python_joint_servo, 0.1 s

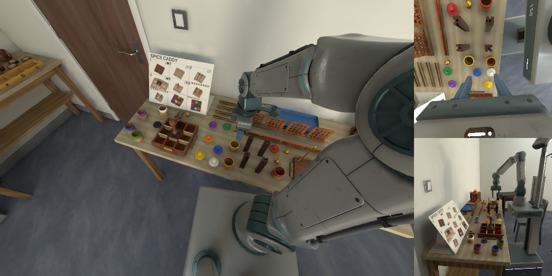R joints -75 -2 -58 131 -2 50 113, 368 91 249, 0 0 -100, -100 7 0, 51. Torso joints 558. Base. Head 9 56. Camera -6 162 738, 55 9 -83, 16 -99 0
arm.servo_j([-1.308, -0.041, -1.005, 2.294, -0.040, 0.871, 1.965])
arm.gripper.move(0.051)
torso.move(0.558)
base.move(0.000, 0.000, 0.000)
head.move(0.163, 0.977)

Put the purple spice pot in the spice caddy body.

arm.servo_j([-1.308, -0.046, -1.003, 2.297, -0.045, 0.871, 1.971])
base.move(-0.025, -0.001, 0.115)
